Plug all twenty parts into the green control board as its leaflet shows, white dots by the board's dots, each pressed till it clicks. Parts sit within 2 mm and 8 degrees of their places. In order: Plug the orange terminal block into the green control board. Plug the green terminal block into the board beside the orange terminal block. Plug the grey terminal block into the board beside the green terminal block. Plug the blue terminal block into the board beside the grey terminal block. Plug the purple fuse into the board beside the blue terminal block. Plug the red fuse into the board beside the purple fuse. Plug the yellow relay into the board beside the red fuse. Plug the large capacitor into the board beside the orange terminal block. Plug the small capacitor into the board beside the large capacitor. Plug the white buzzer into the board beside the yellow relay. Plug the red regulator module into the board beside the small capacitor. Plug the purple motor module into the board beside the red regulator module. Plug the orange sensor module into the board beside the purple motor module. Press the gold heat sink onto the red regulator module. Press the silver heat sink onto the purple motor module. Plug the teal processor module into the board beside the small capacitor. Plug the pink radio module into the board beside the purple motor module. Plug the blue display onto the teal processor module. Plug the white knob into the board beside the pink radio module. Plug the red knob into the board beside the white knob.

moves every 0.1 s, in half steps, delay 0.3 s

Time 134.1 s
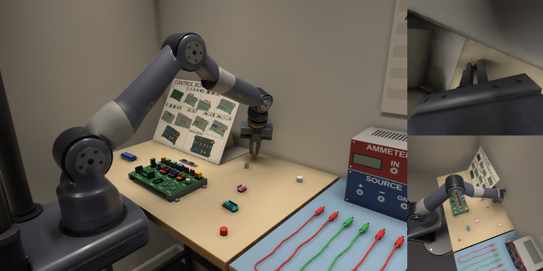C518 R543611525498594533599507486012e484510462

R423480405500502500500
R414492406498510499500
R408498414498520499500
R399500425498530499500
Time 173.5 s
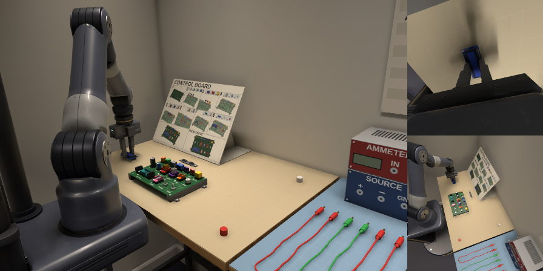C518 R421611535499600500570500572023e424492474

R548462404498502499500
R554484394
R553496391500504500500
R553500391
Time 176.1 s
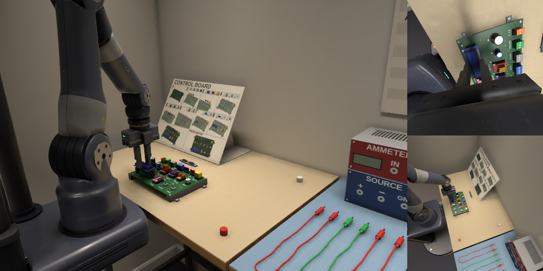C518 R446604485500600500573500568023e431476438

R501508498
hold
hold
hold
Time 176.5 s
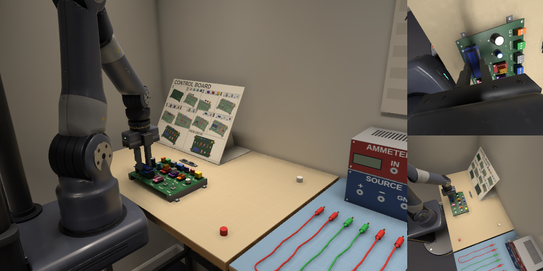C518 R446605484500600500573500568023e432476439

R500510500
R500516500
R500522500
R500528500
R500528500
R500526500
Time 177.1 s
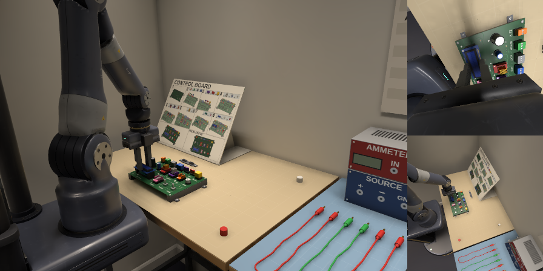C518 R446605485500600500573500568023e432476440

R500514500
R500504500
R500500500
hold
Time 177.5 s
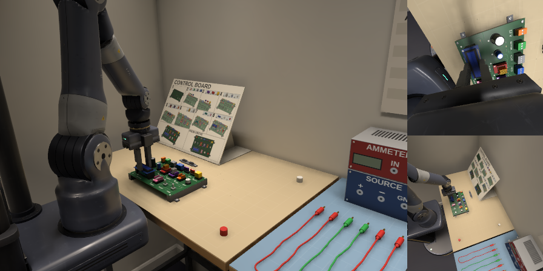C518 R446605485500600500573500568023e432476440

hold
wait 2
R500500500500500500510
hold
hold
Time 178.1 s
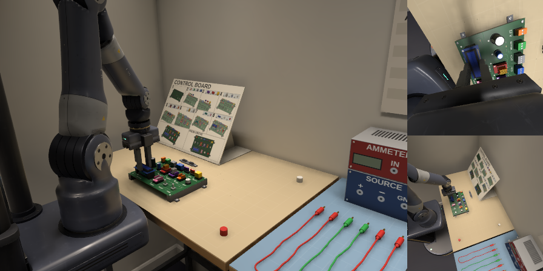C518 R446605485500600500573500568023e432476439

hold
R500492497
R500480497
R524472496500502500500
R563470492500508500500
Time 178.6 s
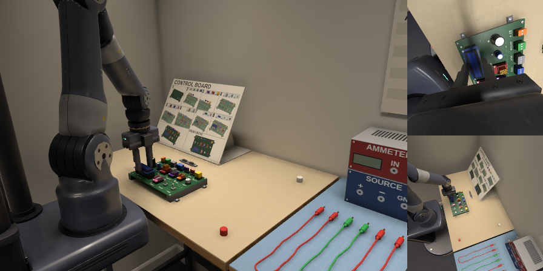C518 R446605485500600500573500568033e431476439

R600478489500518500500
R618490486500532500500
R628498486500542500500
R631500486498548499500
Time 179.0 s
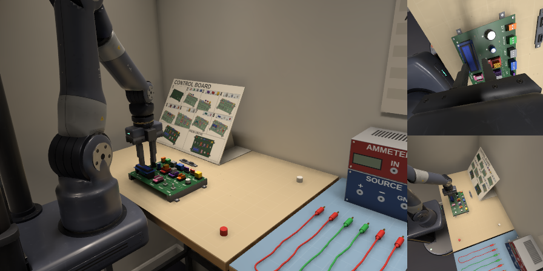C518 R455599484500600500576500565033e433476435

R632500484498550499500
R632500484500550497500
R632500484500550497500
R632500484498550499500
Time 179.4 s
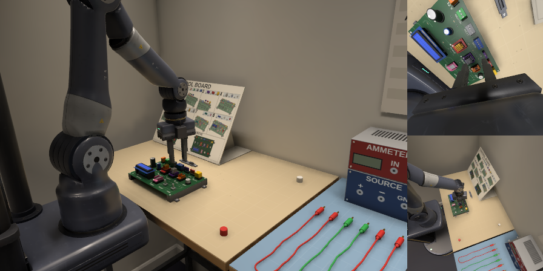C518 R482599481499600500592501538033e445478439

R632500484498552499500
R631500486500550497500
R631500486501550498500
R631500486501550498500
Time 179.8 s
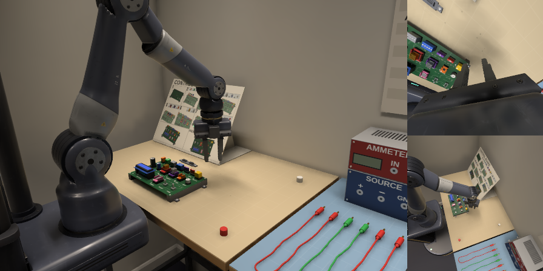C518 R510599478499600500600501502033e460484442

R628500486498550499500
R628500486498550499500
R626506485501546498500
R615516486501540498500
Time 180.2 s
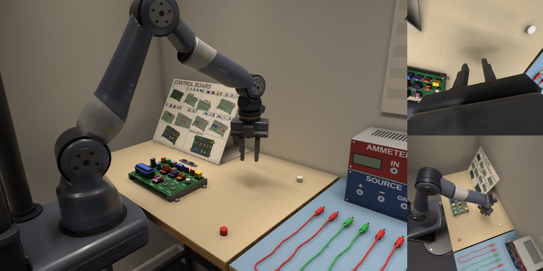C518 R538599475500600500594500466033e477494444

R593532488498530499500
R562548494498516499500
R532548495501506498500
R511534499501502498500
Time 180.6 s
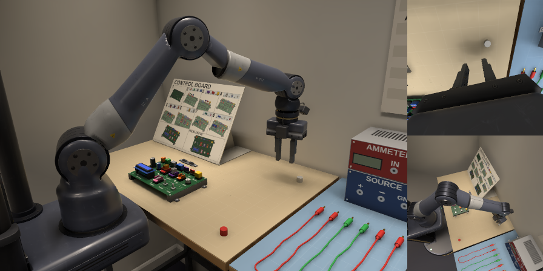C518 R564601472500600500578500437033e493510445

R502518501
hold
hold
hold
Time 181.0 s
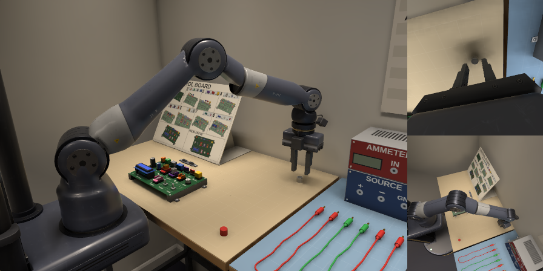C518 R571610471500600500574500433033e498517445

R498498499
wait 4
R496498499
hold
R497498500
hold
